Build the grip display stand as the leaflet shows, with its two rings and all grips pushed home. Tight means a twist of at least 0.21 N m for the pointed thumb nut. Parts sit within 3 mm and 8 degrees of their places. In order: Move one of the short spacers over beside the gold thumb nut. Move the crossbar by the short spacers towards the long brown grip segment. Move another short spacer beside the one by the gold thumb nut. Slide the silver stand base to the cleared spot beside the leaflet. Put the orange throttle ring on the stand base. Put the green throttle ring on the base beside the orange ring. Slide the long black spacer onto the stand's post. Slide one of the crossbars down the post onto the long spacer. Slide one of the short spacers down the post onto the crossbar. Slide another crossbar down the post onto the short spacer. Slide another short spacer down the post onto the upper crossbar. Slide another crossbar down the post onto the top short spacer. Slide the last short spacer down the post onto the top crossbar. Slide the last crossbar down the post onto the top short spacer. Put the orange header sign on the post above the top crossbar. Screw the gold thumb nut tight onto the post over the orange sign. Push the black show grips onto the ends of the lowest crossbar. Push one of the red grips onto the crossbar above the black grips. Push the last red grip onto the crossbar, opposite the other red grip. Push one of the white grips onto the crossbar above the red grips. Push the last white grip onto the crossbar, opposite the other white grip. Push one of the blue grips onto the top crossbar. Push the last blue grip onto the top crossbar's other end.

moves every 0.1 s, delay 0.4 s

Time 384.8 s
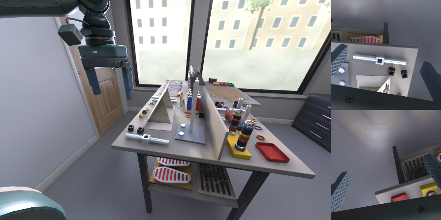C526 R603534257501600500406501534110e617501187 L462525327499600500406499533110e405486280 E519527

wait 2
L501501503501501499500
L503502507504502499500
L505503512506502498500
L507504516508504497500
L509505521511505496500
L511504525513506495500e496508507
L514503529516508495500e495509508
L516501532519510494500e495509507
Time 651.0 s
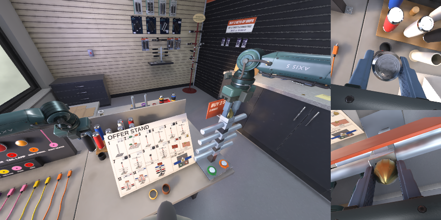C533 R569565342500600500598500522032e611514280 L404599343485591538593500538036e371535260 E501534

R500499500500554499500
R500499500500554500500
R500499500499553500500
R500499500499553500500e496491499
R500499500500553500500
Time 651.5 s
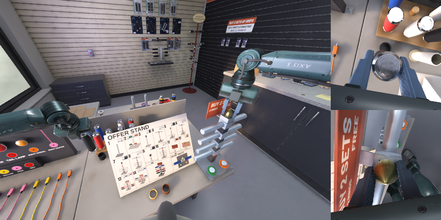C533 R569565342500600500571500429032e610510280 L404599343485591538593500538036e371535260 E501534

R500499500500553499500
R500499500500550499500
R500499500500531500500
R500499500500511500500
hold
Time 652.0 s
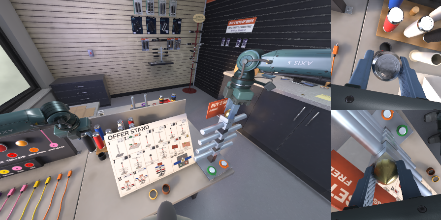C533 R569566342500600500478500403032e609506279 L404599343485591538593500538036e371535260 E501534

hold
hold
hold
R500498500
hold
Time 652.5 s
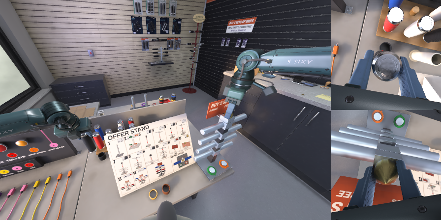C533 R569566342501600500435501424032e608505278 L404599343485591538593500538036e371535260 E501534

hold
R500498500500500500510
R500499500500496500507
R500500499500477500500
R500501499499458500500e502504500
R500501500499449500500
R500500500500447500500
R500500499500447500500
R500500499500447501500
R500501500500447500500e502505501
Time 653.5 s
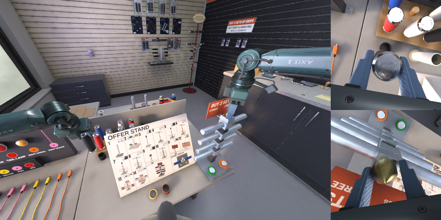C533 R569565342500600500463500407039e608506279 L404599343485591538593500538036e371535260 E501534

R500500501500447500500
R500500500500447500500
R500500500500447501500
R500500500500446501500e501504501
R500500500500447500500
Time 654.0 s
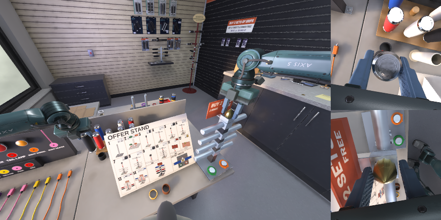C533 R569565342501600500559500419039e610510279 L404599343485591538593500538036e371535260 E501534

R500500500500447500500
R500500499500447500500
R501500500500447500500
R500500500500447501500e501502500
R500500500500447501500
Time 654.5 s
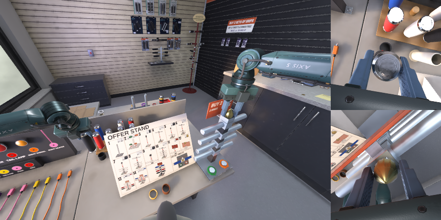C533 R569565342500600500600500506039e611513280 L404599343485591538593500538036e371535260 E501534

R500500500500447500500
R500500499500447500500
R500500500500447500500
R500500500500447500500
R500500500500447501500e500502501
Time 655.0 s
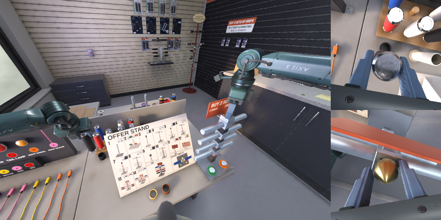C533 R569565342500600500548500588039e612515281 L404599343485591538593500538036e371535260 E501534

R500500500500447501500
R500500500500446500500
R500500500500446500500
R500500500500451500500e500502501
R501500500500470500500
